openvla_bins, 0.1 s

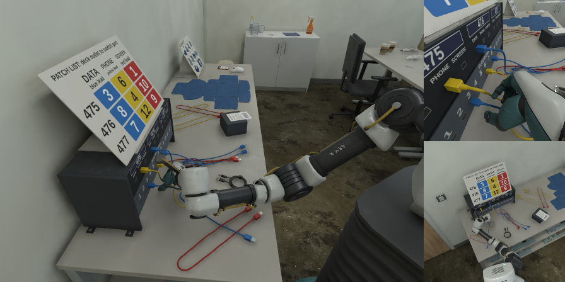R -166 145 803, -63 58 52, 13 -58 81, 15, tips 15 26 124, 15 68 125, 6 44 73, -10 41 65, -21 39 59. Base. Camera 683, 0 -81 -58

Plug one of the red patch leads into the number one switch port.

140 126 123 131 130 119 38 128 128 128 128 128 128 128 128 128 128 127 129 128 128 128 128 128 128
